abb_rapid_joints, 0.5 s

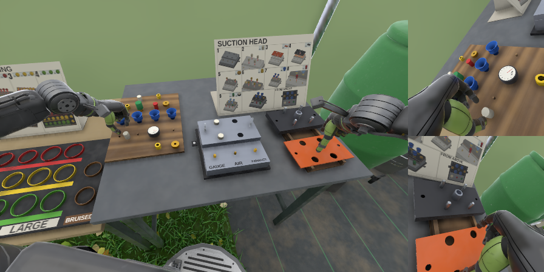R joints 109 59 -118 110 -123 66 -97, 523 -307 84, 1 1 -100, 93 -37 1, 59, tips 15 -4 124, 15 98 125, 6 44 74, -10 40 66, -21 39 60. L joints 91 84 -98 111 75 -49 22, 462 382 71, -1 0 -100, -98 19 1, 16, tips 15 -25 124, 15 -68 125, 6 -43 74, -10 -41 66, -22 -39 59. Torso joints 362. Base. Head 10 49. Camera 98 14 507, 65 12 -75, 18 -98 0
T_ROB_R: MoveAbsJ [109.0,59.3,-118.1,110.2,-123.2,65.6,-97.1], vmax, fine, tool0;
T_ROB_R: g_MoveTo 59.2;
T_ROB_R: Set_thumb [15.3,-3.6,124.4];
T_ROB_R: Set_index [15.4,97.5,125.3];
T_ROB_R: Set_middle [6.1,43.7,74.5];
T_ROB_R: Set_ring [-9.7,40.1,66.4];
T_ROB_R: Set_little [-21.5,39.0,59.9];
T_ROB_L: MoveAbsJ [91.3,83.8,-97.6,111.2,74.6,-49.4,22.2], vmax, fine, tool0;
T_ROB_L: g_MoveTo 15.7;
T_ROB_L: Set_thumb [15.3,-25.1,124.5];
T_ROB_L: Set_index [15.4,-68.4,125.4];
T_ROB_L: Set_middle [6.3,-43.3,74.1];
T_ROB_L: Set_ring [-9.7,-40.5,65.9];
T_ROB_L: Set_little [-21.6,-39.3,59.4];
Set_torso [361.6];
Set_base [0.0,0.0,0.0];
Set_head [10.3,48.9];

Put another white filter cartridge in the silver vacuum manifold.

T_ROB_R: Set_thumb [15.4,-3.7,124.4];
T_ROB_R: Set_index [15.5,97.6,125.3];
T_ROB_R: Set_middle [6.1,43.7,74.8];
T_ROB_R: Set_ring [-9.7,40.9,66.3];
T_ROB_R: Set_little [-20.5,39.0,59.9];
T_ROB_L: MoveAbsJ [87.3,83.0,-99.5,110.4,70.6,-44.2,24.5], vmax, fine, tool0;
T_ROB_L: Set_thumb [15.4,-24.9,124.5];
T_ROB_L: Set_index [15.2,-68.0,125.3];
T_ROB_L: Set_middle [6.2,-43.7,73.8];
T_ROB_L: Set_ring [-9.7,-40.6,65.4];
T_ROB_L: Set_little [-21.4,-39.4,59.5];
Set_base [0.1,0.0,0.0];
